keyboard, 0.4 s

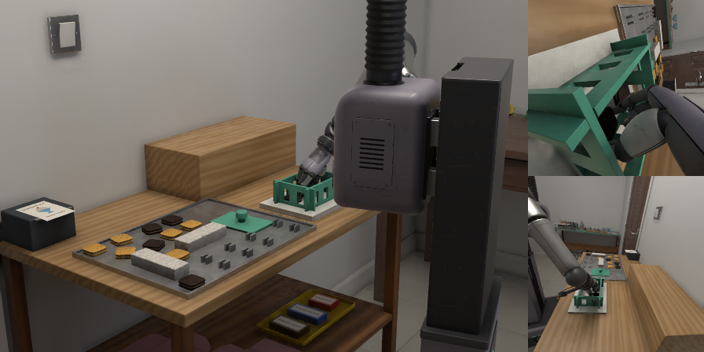R 104 594 1773, -29 91 28, -61 5 -79, 31, tips 12 10 104, 12 69 105, 5 37 62, -8 34 55. Base. Camera 1421, 0 30 95, 100 1 0

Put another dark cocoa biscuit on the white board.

> d1 r3 s1 i6 l2 x1
